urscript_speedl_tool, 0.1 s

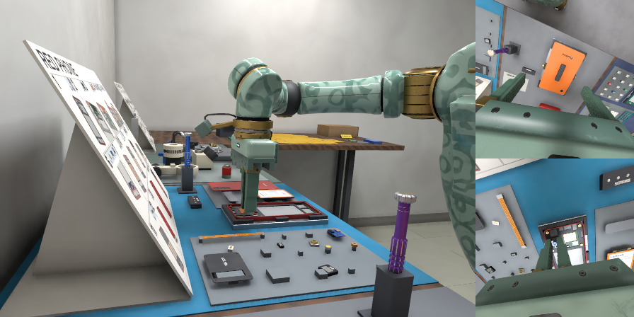R 28 185 580, 0 100 0, -27 0 96, 10. L 231 -13 150, 0 100 0, 40 0 -91, 110. Base. Camera 221, 1 18 98, 100 -5 0

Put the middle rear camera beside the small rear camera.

speedl(in_tool([-0.004, 0.001, 0.014, 0.00, 0.00, 0.00]), a=5) # right
rq_move(237) # right
speedl(in_tool([0.000, 0.000, 0.000, 0.00, 0.00, 0.00]), a=5) # left
rq_move(0) # left
set_base([0.000, 0.000, 0.00])
